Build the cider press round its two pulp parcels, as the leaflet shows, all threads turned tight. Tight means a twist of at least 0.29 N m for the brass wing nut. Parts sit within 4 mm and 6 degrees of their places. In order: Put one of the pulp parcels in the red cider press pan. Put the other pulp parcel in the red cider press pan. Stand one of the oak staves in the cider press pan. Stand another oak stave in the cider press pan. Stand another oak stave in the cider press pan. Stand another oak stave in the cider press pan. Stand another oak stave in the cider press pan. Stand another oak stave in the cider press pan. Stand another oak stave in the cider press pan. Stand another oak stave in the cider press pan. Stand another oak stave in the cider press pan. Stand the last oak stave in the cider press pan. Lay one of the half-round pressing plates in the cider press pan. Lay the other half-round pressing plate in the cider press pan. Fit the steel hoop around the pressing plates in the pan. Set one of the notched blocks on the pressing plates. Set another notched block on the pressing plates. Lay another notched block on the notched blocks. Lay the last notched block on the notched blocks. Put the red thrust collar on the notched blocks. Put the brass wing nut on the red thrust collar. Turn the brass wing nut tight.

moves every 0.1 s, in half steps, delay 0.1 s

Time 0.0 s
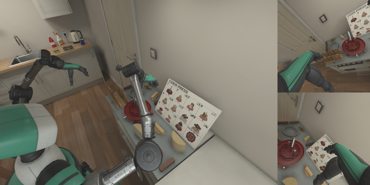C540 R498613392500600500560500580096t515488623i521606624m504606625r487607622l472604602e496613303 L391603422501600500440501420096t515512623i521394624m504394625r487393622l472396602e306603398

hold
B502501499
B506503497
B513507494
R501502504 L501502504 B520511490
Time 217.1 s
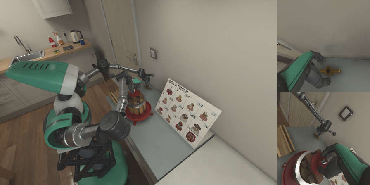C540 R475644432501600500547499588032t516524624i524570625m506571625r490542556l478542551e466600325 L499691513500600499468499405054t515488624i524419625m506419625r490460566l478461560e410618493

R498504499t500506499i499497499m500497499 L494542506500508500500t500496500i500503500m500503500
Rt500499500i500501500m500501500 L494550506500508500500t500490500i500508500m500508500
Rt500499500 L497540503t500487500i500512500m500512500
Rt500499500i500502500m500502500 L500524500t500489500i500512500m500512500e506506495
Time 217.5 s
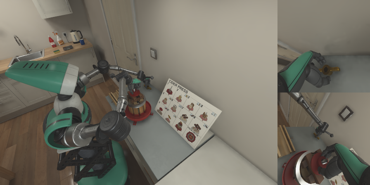C540 R475644432501600500547499588035t515522624i524571625m506572625r490542556l478542551e466600325 L499699514500600499464499407044t515482624i524424625m506424625r490460566l478461560e409621493

R500498500t500498500i500502500m500502500 L501512498t500498500i500501500m500501500
R500476500t500495500i500505500m500505500r500500501l500500501 Lt501492498i500503499m500503498r500499498l501500498
R500452500t500494500i500505500m500505500r500499502l501498503e492480500 L500502500t502482495i499507498m500506497r500500497
R500442500r500498506l500499503e490476499 Lt502477493i499511497m499510496l501500497
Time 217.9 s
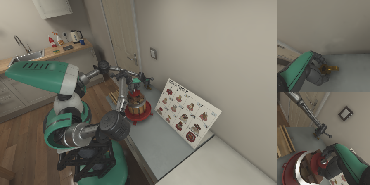C540 R475642432501600500547499588042t515519624i524575625m506576625r490542557l478542552e466600325 L499701514500600499464499407031t515476624i524430625m506430625r490460565l479461559e410622493

R498448499i500502500r500499504l501498505 Lt502479494r500500497
R498468499l500500504 Lt502478494i498513497m500511497r500500497l501500497
Rr500500502 Lm500511497r500500497
Rr500500502l500500502 Lr500500497l500499498
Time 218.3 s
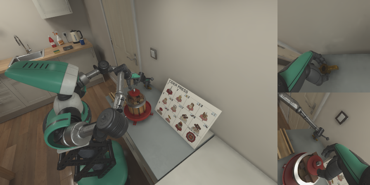C540 R475633432501600500547499588048t515515624i524578625m506578625r490541561l478540557e464596325 L499701514500600499464499407028t515474624i524430625m506431624r490460561l479461555e410622493

Lr500500497l500500498
Rr500500502
R510504486r500500502l501500501 L499484498t502477493r500499498l500499498
R531510461r500500502 L497458495500502500500
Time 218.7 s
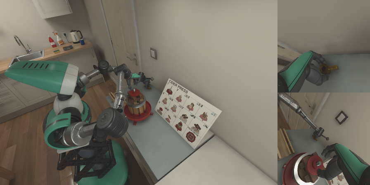C540 R475633432501600500547499588048t515515624i524578625m506578625r490541563l478540558e464596325 L499701514500600499464499407028t515474624i523431625m506432624r490460559l479461553e410622493

R553516430500508500500 L491432476501516498500
R565520405500518500500l500499501 L478416447500536500500r499499499l500499499
R569524391500524500500e481526413 L469412422500554500500e434444538
R568526387499524502500e476528415 L466410412500562500500e433448534
